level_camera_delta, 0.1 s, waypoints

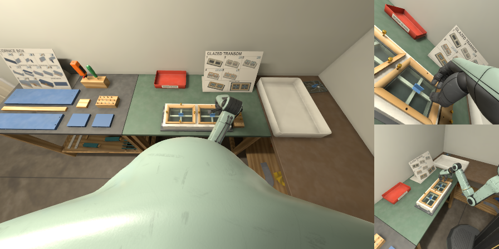R 211 680 471, 12 99 5, 0 -5 100, 20, tips 20 37 149, 31 76 150, 8 76 149, -13 48 79. Base. Head 0 62. Camera 814, 0 88 47, 100 0 0

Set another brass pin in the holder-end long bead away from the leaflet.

R563509492498500502501t500500500i500500500m500500500r500500500 B500500500 E498500
